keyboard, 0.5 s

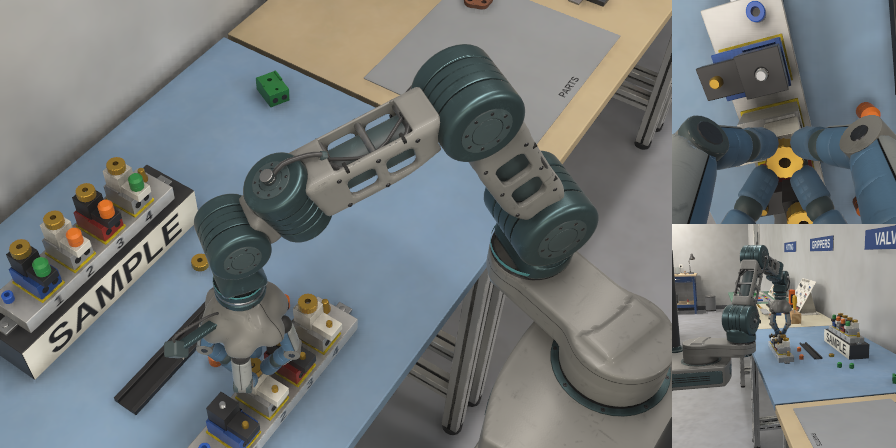R -113 1042 633, 1 100 0, 7 0 100, 21, tips 0 -19 157, 20 0 158, 0 20 157, -20 0 157. Base. Camera 1149, 0 77 64, 100 0 0

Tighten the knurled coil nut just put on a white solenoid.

> r1 e2 z13 thumb 0 -19 5 index 22 1 7 middle 0 22 7 ring -22 1 6
